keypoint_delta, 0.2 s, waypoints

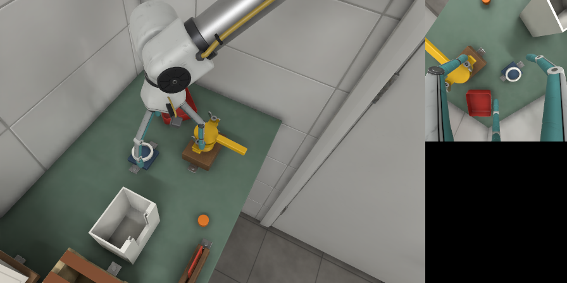R -62 573 376, 0 100 0, -99 0 15, 155, tips 0 -82 201, 74 42 200, -74 42 200. Base. Camera 674, 7 83 55, 100 -8 0

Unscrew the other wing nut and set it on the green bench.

R503499519504501501495501502t500493498i500500500m500500500 B500500500
